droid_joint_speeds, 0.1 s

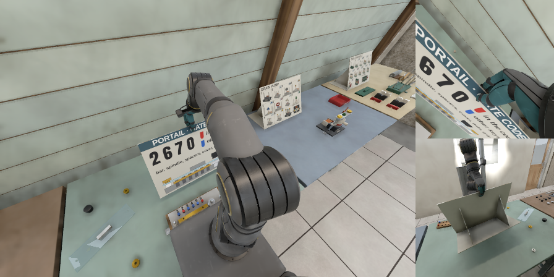R joints 38 -10 25 108 12 60 -20, 415 -38 352, -25 -1 -97, 97 4 -25, 0, tips 13 34 105, 21 44 105, 6 44 105. Torso joints 591. Base. Camera 8 120 762, 59 -33 -74, -49 -87 0

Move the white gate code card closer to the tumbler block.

[0.19, 0.37, -0.36, -0.29, 0.05, 0.04, -0.58, 1.00, 0.000, 0.000, 0.000, 0.000, 0.000, 0.000, 0.000, 0.000, 0.000, 0.000, 0.000, 0.000, 0.00]
